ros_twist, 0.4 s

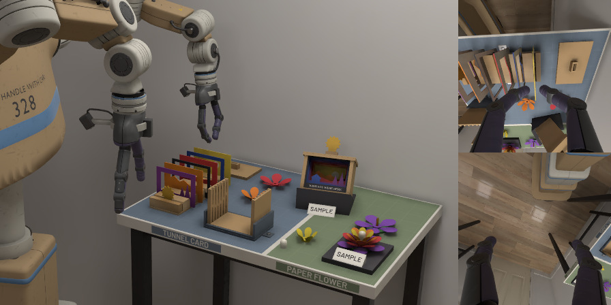R 353 -206 278, 0 0 -100, 0 100 0, 126, tips 0 -74 146, 0 74 147. L 382 528 139, 13 -6 -99, 38 92 -1, 15, tips 0 16 146, 0 -16 147. Base. Camera 694 -1439 807, -12 93 -34, 99 14 3

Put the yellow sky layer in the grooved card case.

right_twist: {linear: {x: 0.000, y: 0.000, z: 0.000}, angular: {x: 0.00, y: 0.00, z: 0.00}}
right_gripper: {position: 0.126}
right_thumb: {thumb_x: 0.000, thumb_y: 0.000, thumb_z: 0.000}
right_index: {index_x: 0.000, index_y: 0.000, index_z: 0.000}
left_twist: {linear: {x: 0.000, y: -0.001, z: -0.086}, angular: {x: 0.00, y: 0.00, z: 0.00}}
left_gripper: {position: 0.016}
left_thumb: {thumb_x: 0.000, thumb_y: 0.000, thumb_z: 0.000}
left_index: {index_x: 0.000, index_y: 0.000, index_z: 0.000}
cmd_vel: {linear: {x: 0.000, y: 0.000}, angular: {z: 0.000}}
